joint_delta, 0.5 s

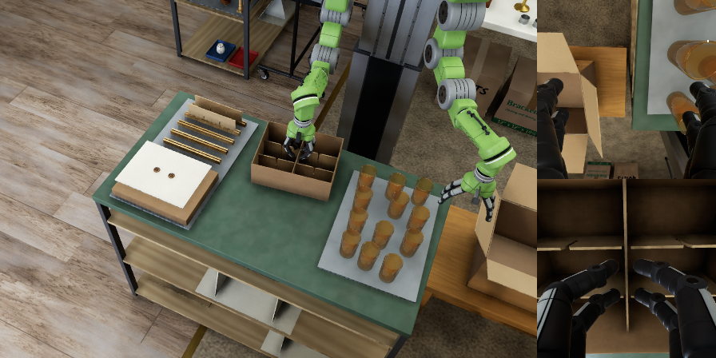R joints -7 -19 53 76 124 142 33, 450 -150 100, 0 0 -100, -15 99 0, 14, tips 18 -15 146, 18 15 146, -18 16 147, -18 -15 147. L joints 30 -4 73 39 54 -140 114, 483 425 177, 0 0 -100, 0 -100 0, 126, tips 18 74 147, 18 -74 147, -18 -74 147, -18 74 147. Torso joints 781. Base. Camera 1588 208 1482, -56 -23 -79, -42 91 3

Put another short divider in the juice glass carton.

R604413687433437582184501t500500500i500500500m500500500r500500500 L500501499500499500499500 B500500500
